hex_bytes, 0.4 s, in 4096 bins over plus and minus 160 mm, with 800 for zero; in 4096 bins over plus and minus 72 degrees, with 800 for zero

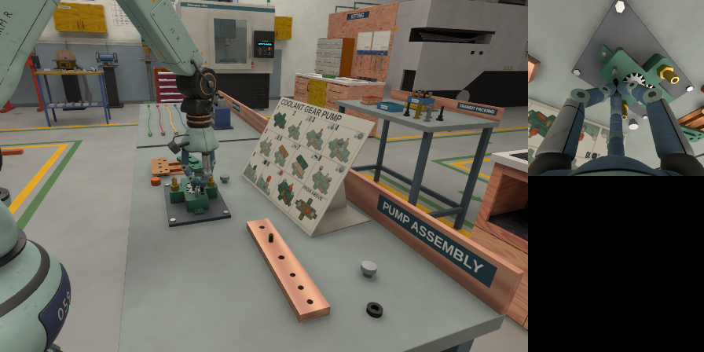R -157 327 747, -1 100 0, -50 -1 86, 4, tips 0 -8 147, 9 5 146, -9 6 146. Base. Camera 409, 1 38 92, 100 -2 0

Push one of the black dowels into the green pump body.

8008008767F97FF800FFF800800800800800800800800800800800800
